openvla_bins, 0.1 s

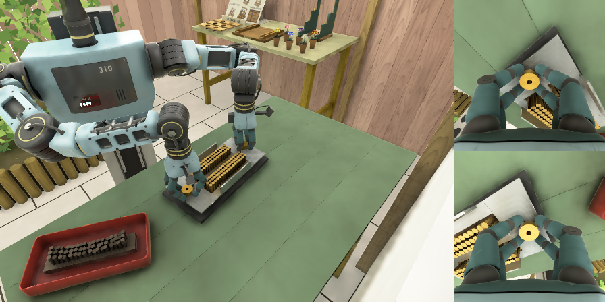R -108 105 702, 3 76 64, -92 28 -28, 17, tips 19 -17 131, 19 16 131, -19 16 131, -19 -16 131. L 55 -23 848, 3 76 65, 17 63 -75, 17, tips 19 17 131, 19 -16 131, -19 -15 131, -19 16 131. Base. Camera 582, -3 -77 -64

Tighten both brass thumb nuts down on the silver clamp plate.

128 128 129 127 95 101 49 128 128 128 128 129 128 128 128 128 128 129 128 128 128 128 127 96 101 53 128 128 128 128 128 128 128 129 128 128 128 128 128 128 128
